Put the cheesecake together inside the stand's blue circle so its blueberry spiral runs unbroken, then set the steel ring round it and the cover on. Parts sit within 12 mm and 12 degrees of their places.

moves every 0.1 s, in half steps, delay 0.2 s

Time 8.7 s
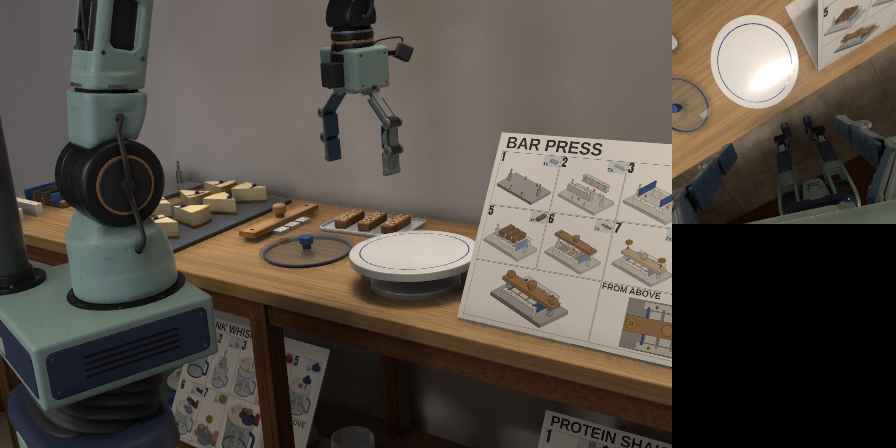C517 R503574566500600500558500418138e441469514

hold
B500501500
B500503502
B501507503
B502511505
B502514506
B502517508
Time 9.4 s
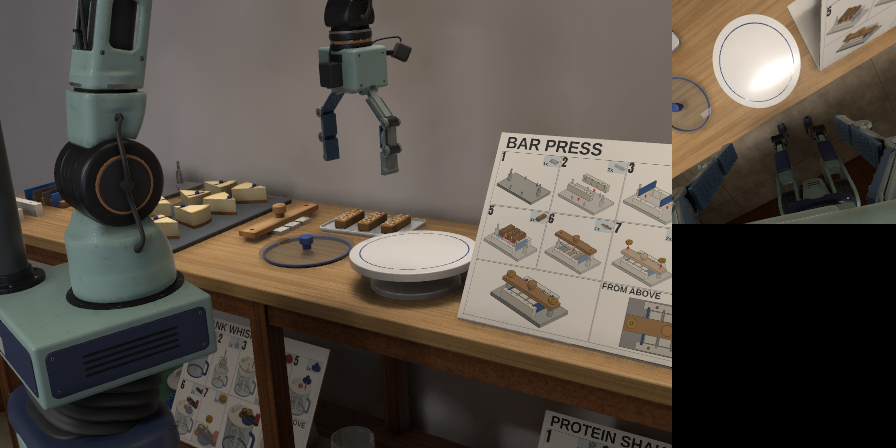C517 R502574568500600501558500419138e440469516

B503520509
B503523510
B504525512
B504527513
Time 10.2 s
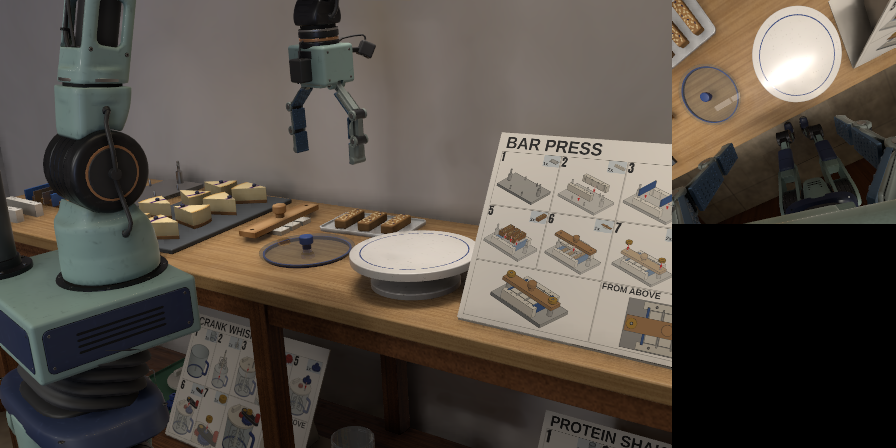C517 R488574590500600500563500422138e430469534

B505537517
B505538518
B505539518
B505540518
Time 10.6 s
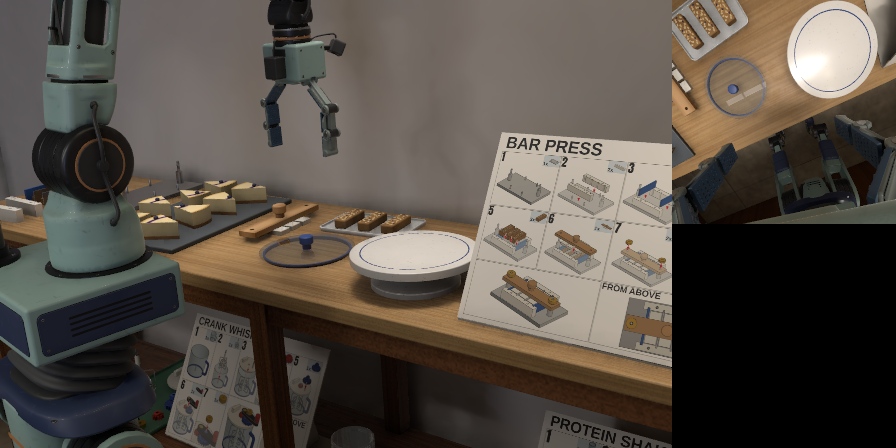C517 R476574607500600500567500425138e421469548

B505540518
B505539518
B505538518
B505538517
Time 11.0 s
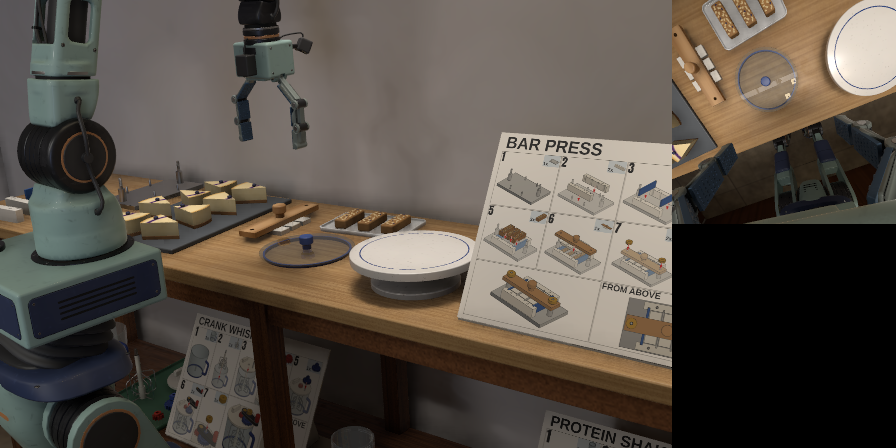C517 R460574627500600500571500430138e407469567

B505537517
B505536516
B504533515
B504532515
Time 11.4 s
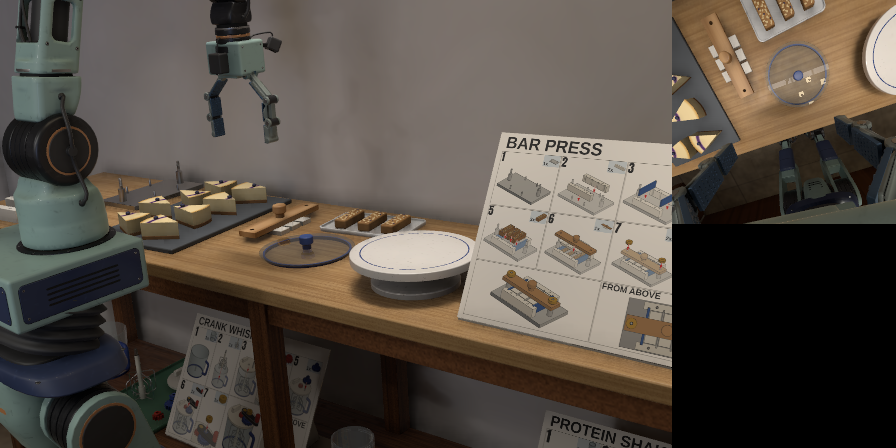C517 R446574644500600500575500433138e396469581

B504530514
B504528513
B503525511
B503521510
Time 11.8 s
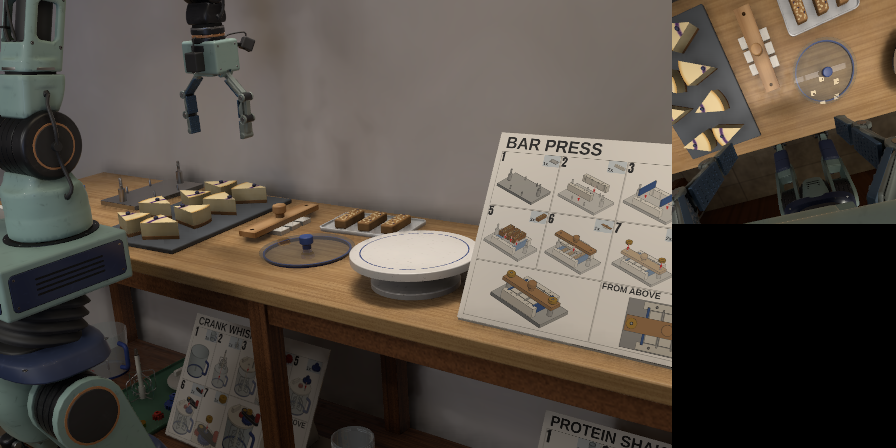C517 R434574655500600500577500436138e388469589

B503518508
B502516507
B502513506
B501509504
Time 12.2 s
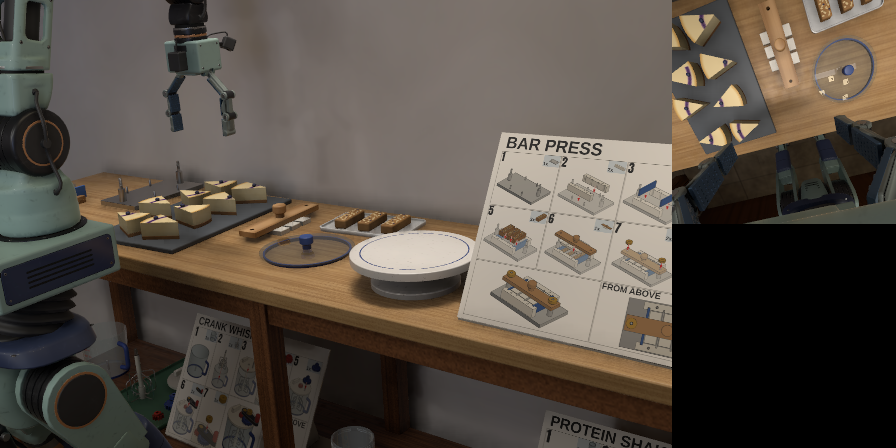C517 R424574665500600500579500439138e380469598

B501505503
hold
hold
hold
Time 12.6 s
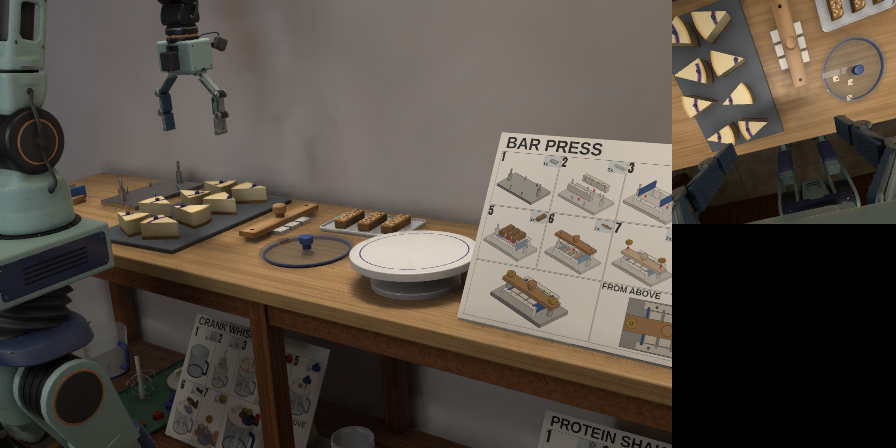C517 R421574668500600500580500440138e378469600

hold
hold
R495506507500512500487
R489512515500526500460
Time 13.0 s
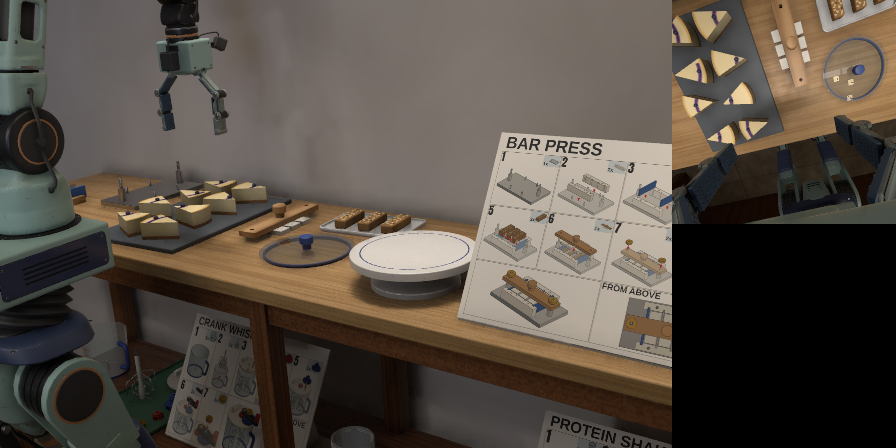C517 R421574668500600500580500440138e378469600

R479518527498544500460
R471524535500560500460
R466530540500568498460
R465530537500570500460
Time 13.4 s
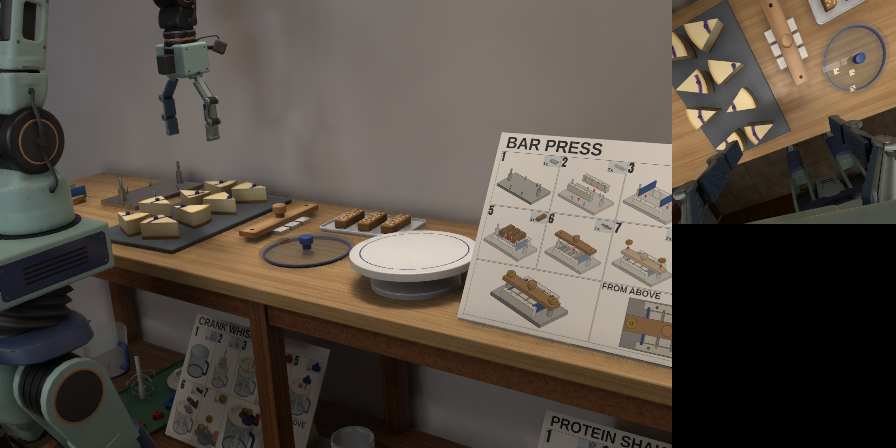C517 R418577671500600500567500426120e378470602

R461530529502570500472
R459528519502570500500
R453528511502570500500
R451532501500572500500
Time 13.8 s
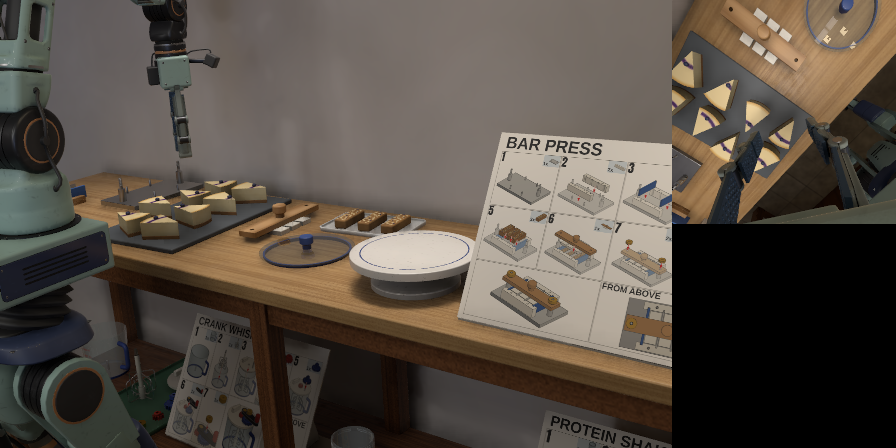C517 R409584680500600500515500401064e378472609

R450544497500570500500
R452560496500564500500
R464578496500548500500
R479586499502528500500
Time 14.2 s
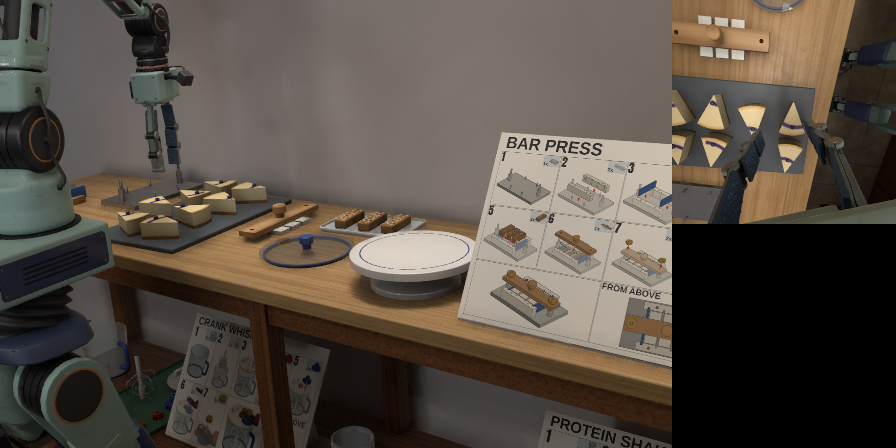C517 R399592680500600499464500407064e376472613

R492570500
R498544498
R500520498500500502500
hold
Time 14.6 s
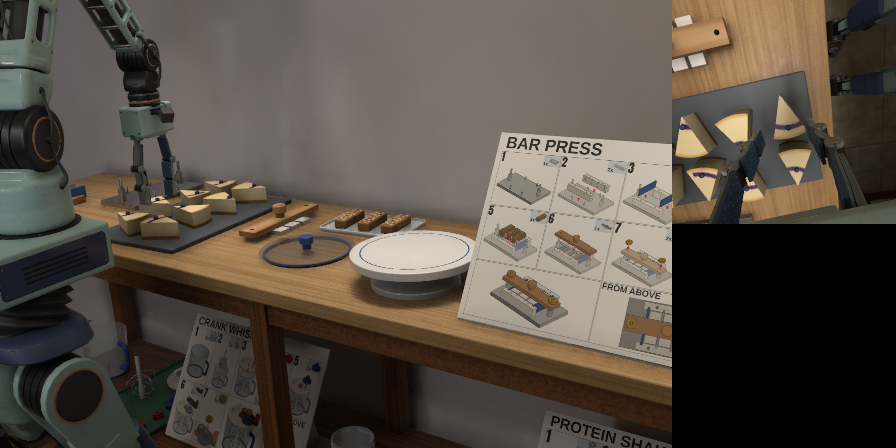C517 R395607680500600500448500415064e377475620

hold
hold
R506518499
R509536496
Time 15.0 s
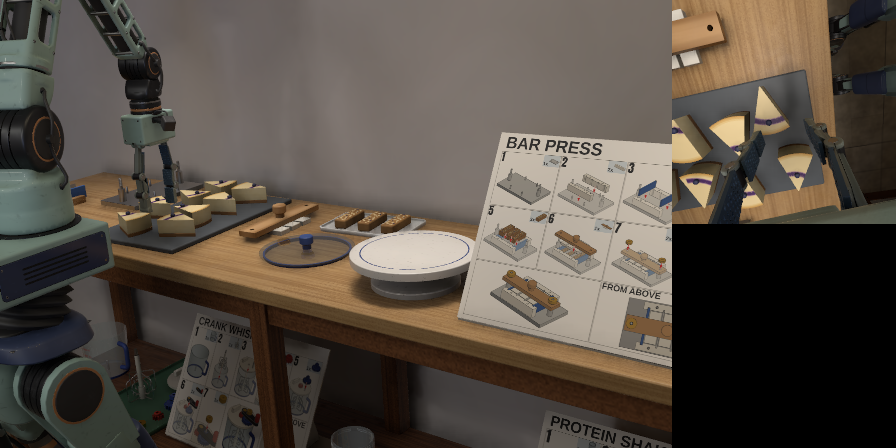C517 R395610679499600500447499415064e377476622

R511542493
R509536494
R505520497
hold
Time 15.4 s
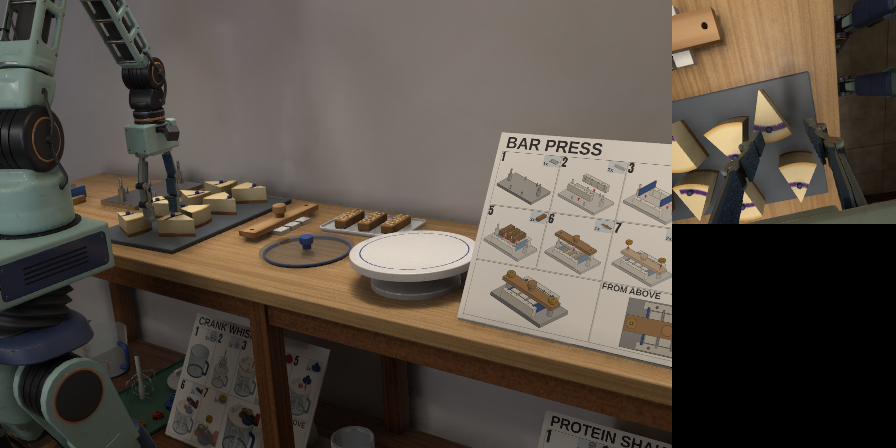C517 R397617679500600500448500415064e380479626

hold
hold
R500494498
R498484502498502500490
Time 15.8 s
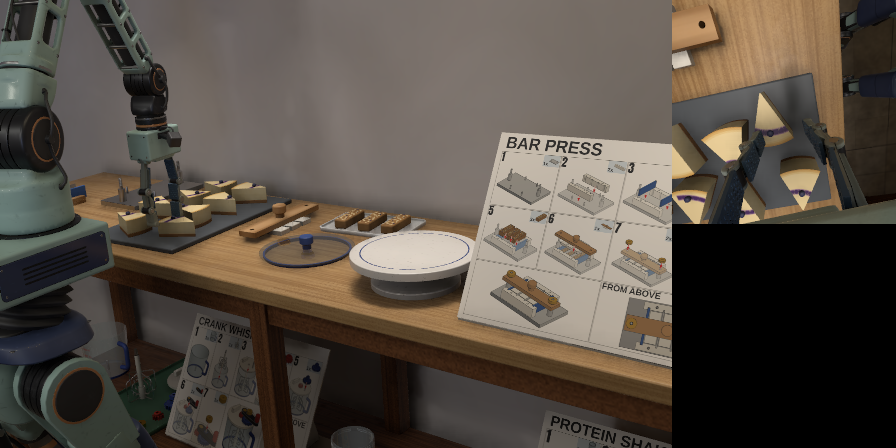C517 R397618679500600501448501415064e380479626

R491478523500504500500
R481478541500504500485
R480486546500504500500
R485498534498504500500
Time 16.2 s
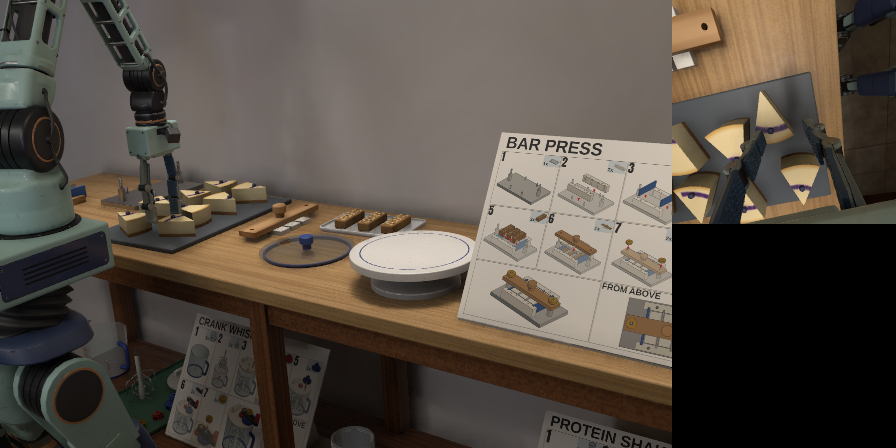C517 R396615682500600500446500416049e378479626

R492502518
R497500507
R500498502502500500500
hold
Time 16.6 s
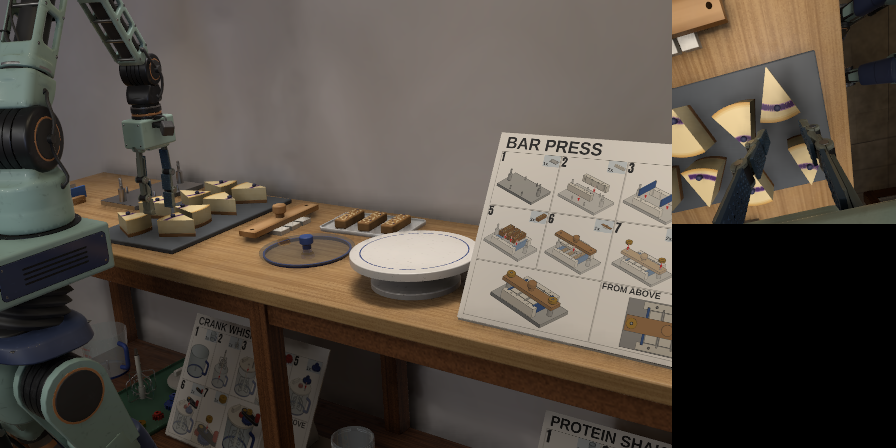C517 R393614688500600499444499417048e377480629

R500504500
R502514500
R502526498
R503544495
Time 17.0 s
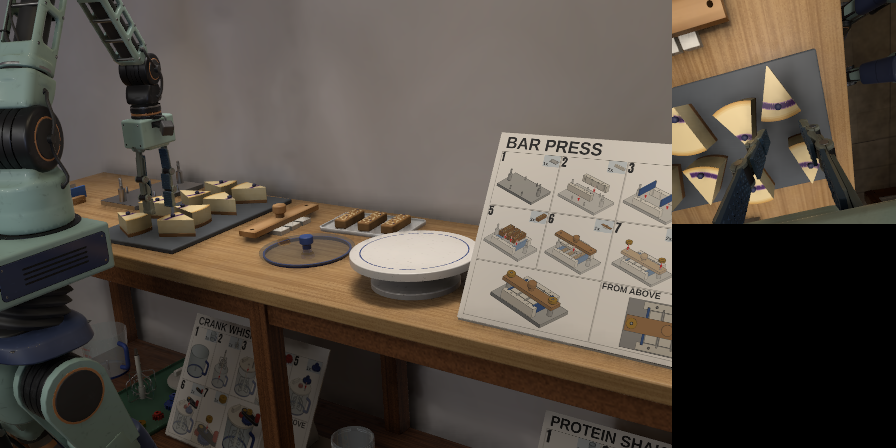C517 R393614688500600500444500417048e377480629

R508554492
R519538483
R527512475
R525500476
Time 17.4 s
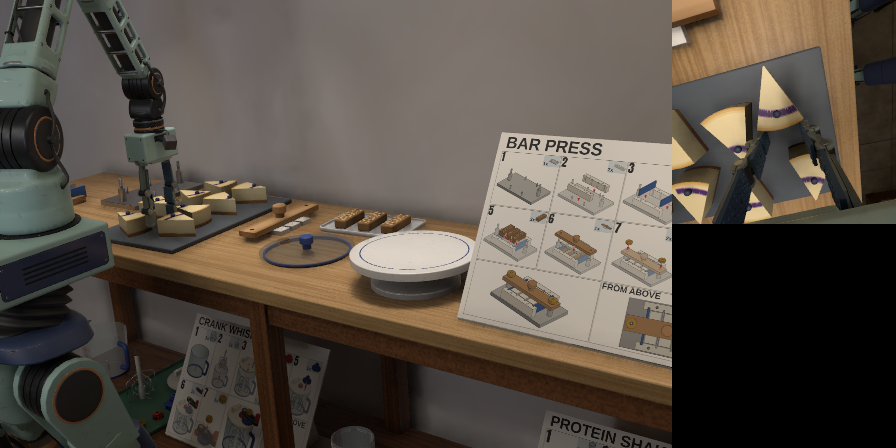C517 R394623687500600500444500417048e379484634

R517496486
R505488495
R498474500
R500456500
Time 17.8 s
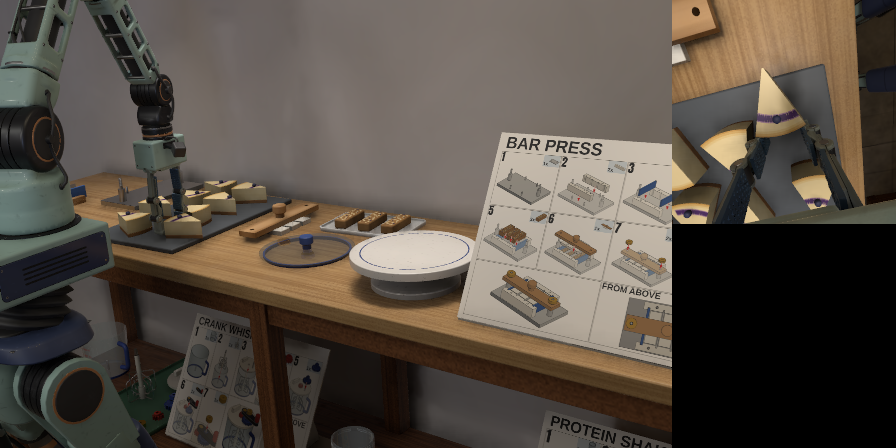C517 R399624683500600500444500417048e382483633

R511446493500500500512
R532464476
R551486464498500500515
R546500469
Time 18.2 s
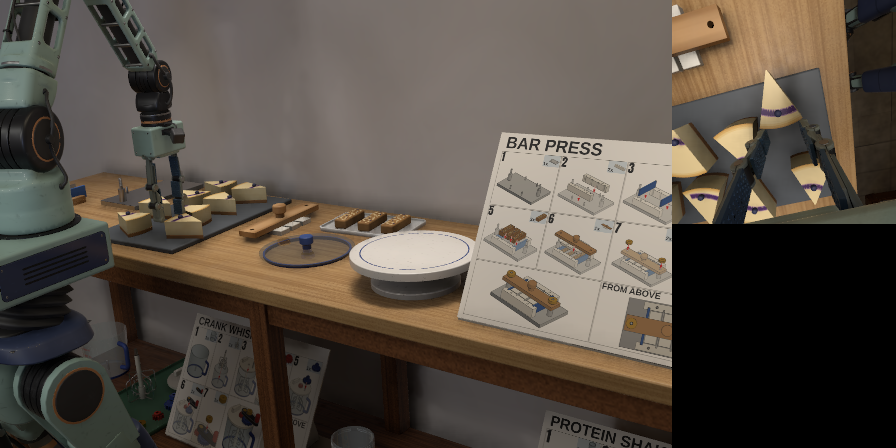C517 R400614682500600501444501417051e380478625

R531502481
R512500491
R503500497
hold
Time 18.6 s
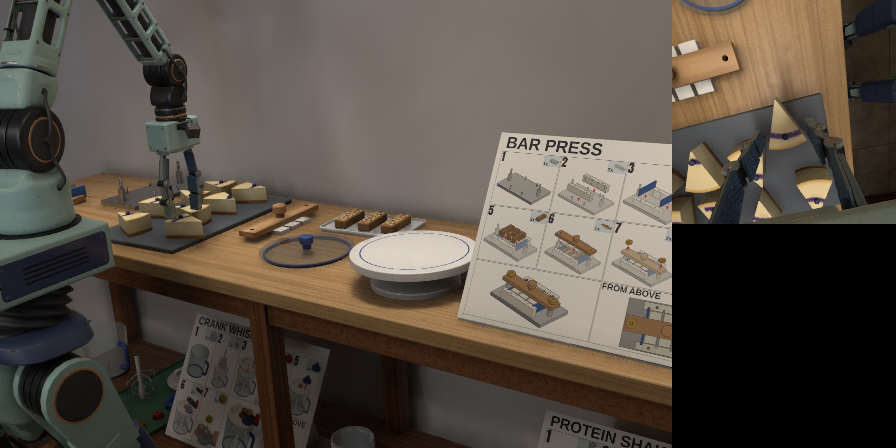C517 R409614676500600500444500417063e383478623

hold
R502510502
R502522502
R502538502
R502544500
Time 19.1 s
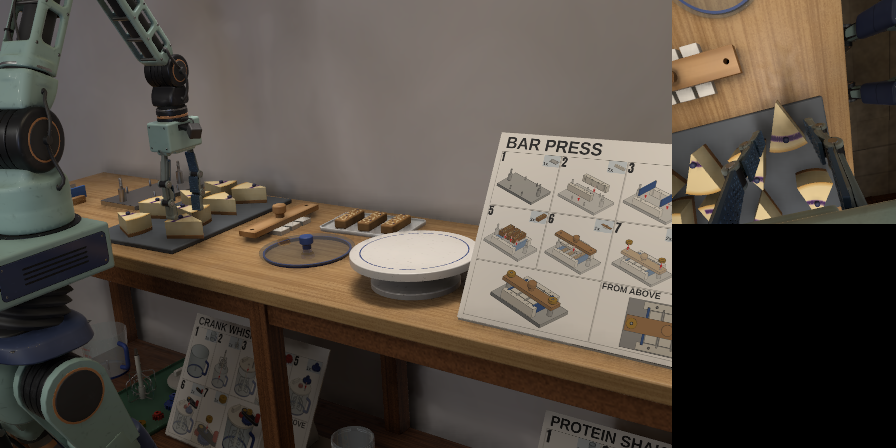C517 R409615676500600500444500417063e383478624

R500538500
R500524500502500500484
R500510500
R500502500
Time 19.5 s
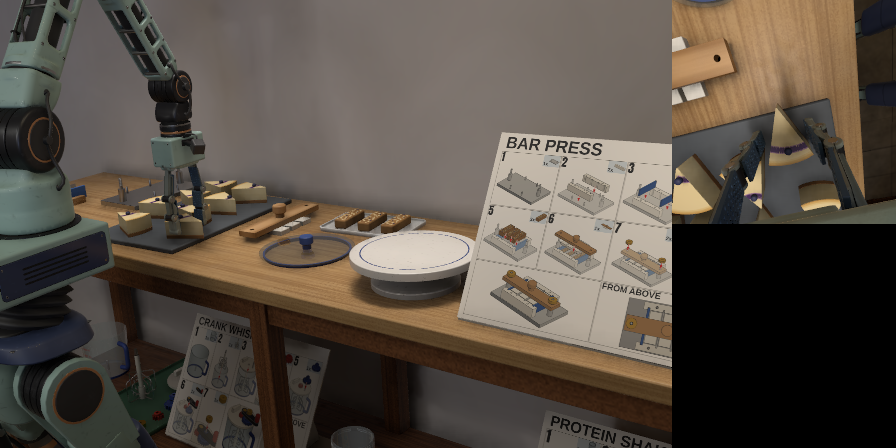C517 R410623676500600499444499417063e386483630

hold
hold
hold
R500500500500500500497
hold
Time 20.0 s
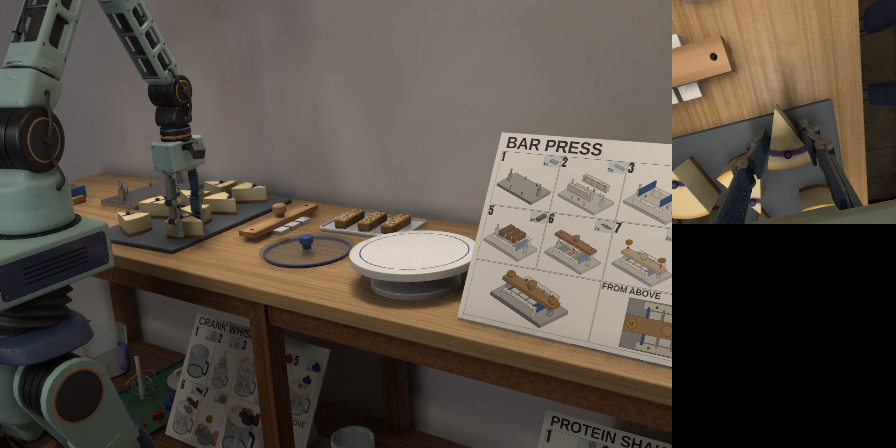C517 R410624676500600500444500417047e386483630

hold
hold
hold
hold
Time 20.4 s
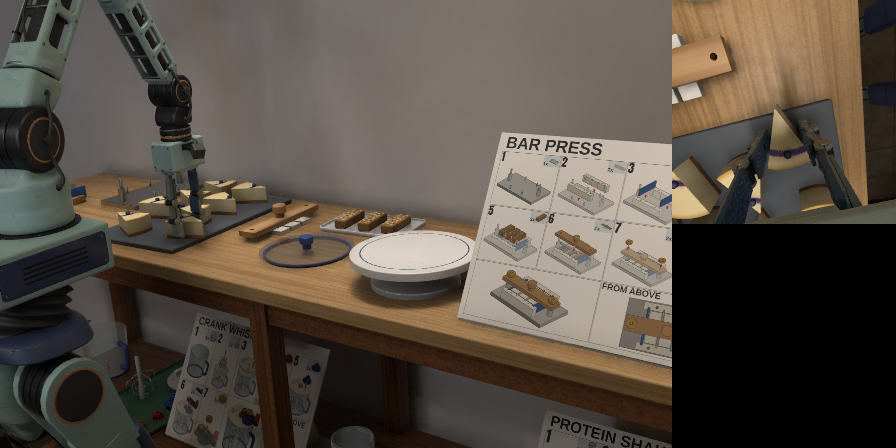C517 R410624676500600500444500417045e386483630

R500500500500500500494
hold
hold
hold
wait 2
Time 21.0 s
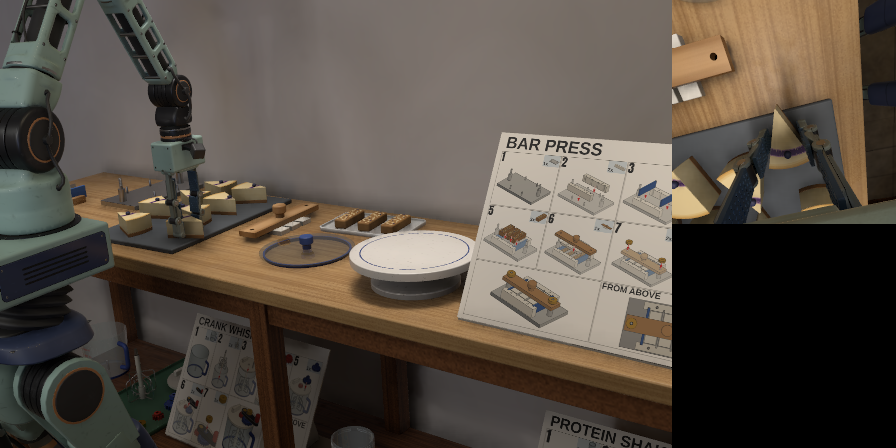C517 R410624676500600500444500417042e386483630

hold
hold
R500484500
R500464500
R500436500
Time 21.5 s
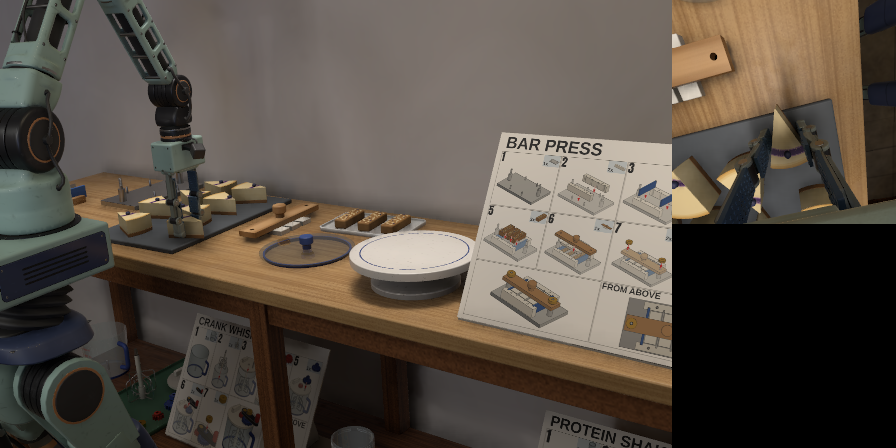C517 R410624676500600500444500417040e386482629

R502416500
R508404498
R520404496498496500500
R547416491498488500500
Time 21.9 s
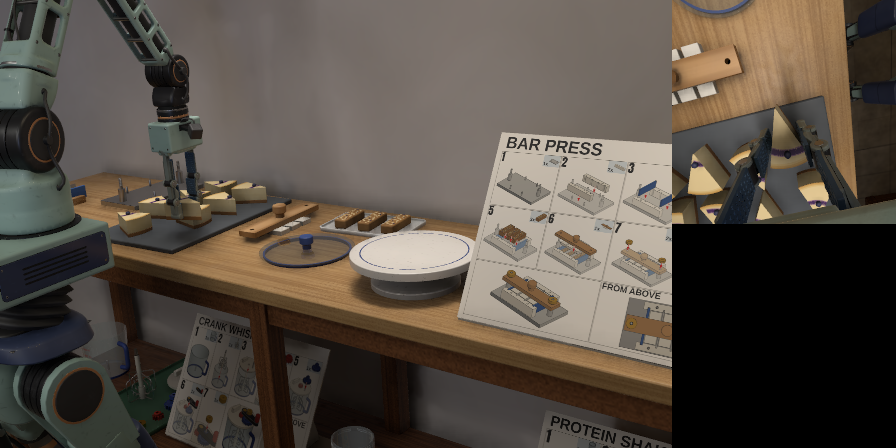C517 R410612676500600500444500417040e382477622

R578436484498480500500
R602464471500472502500
R609490457500466502500
R610500442500464500500
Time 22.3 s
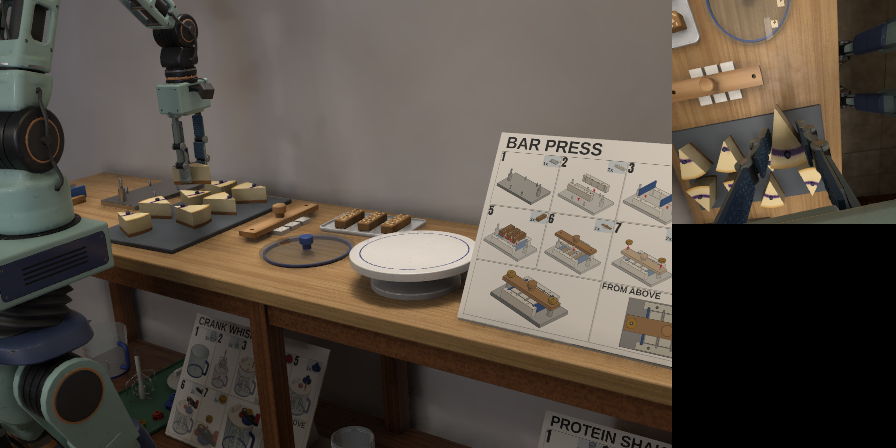C517 R422592673500600500454500411040e383473612

R602502434500464498500
R600500424500462498500e542506478
R595500419500462500500
R592500416500462500500
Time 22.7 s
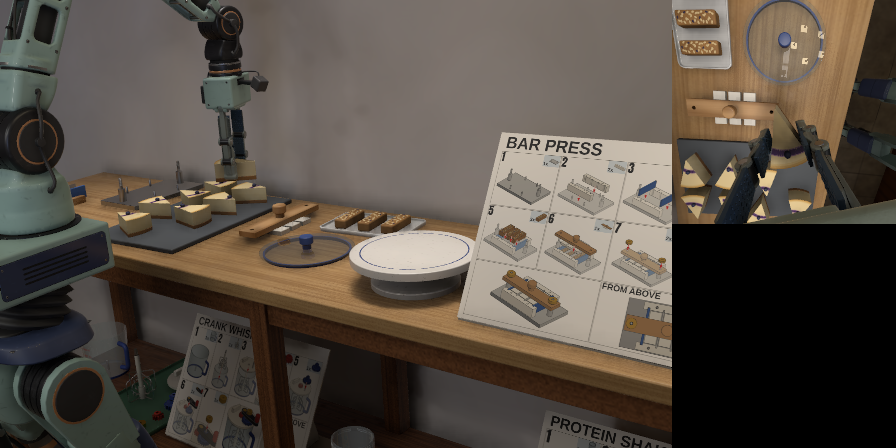C517 R446592660500600500479500402040e392475609

R591500412500462498500
R586498411500462498500
R584498409500462498500
R584500407500462500500
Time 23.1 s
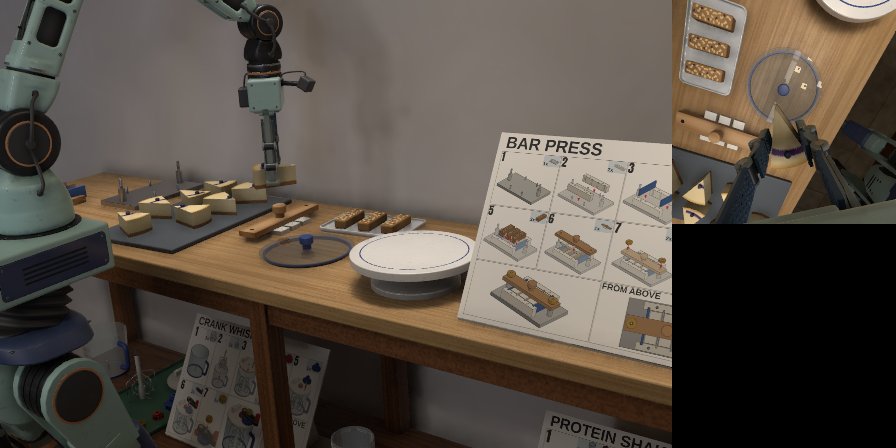C517 R466592642500600500508500400040e401477604

R581500406500462500500
R581500404500462498500
R578500402500464498500
R578500402498464498500
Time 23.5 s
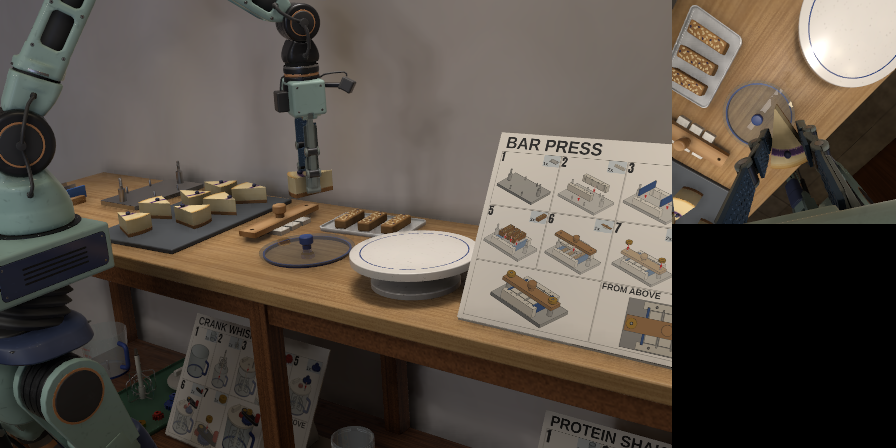C517 R482592625499600501532501405040e409480600

R576500403498462498500
R573502408500464498500
R570506410500466500500
R565516418500470500500
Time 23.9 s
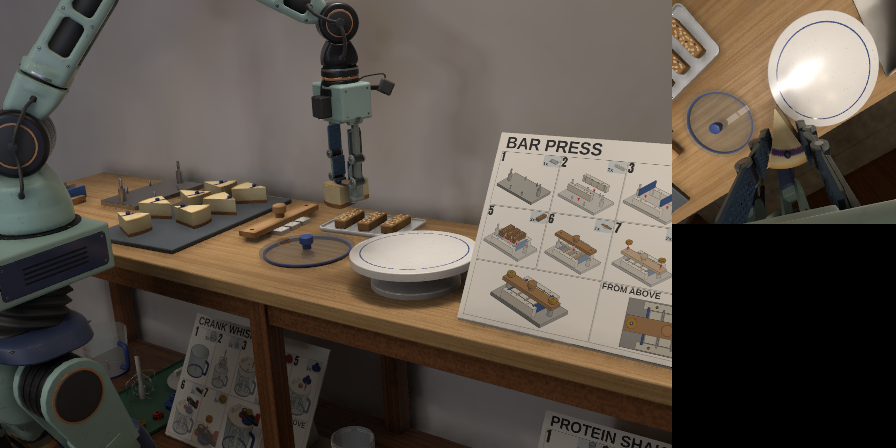C517 R501592601500600500560500420040e423487590

R556524430500474498500
R535526455500482498500
R516522480500492498500
R505514495
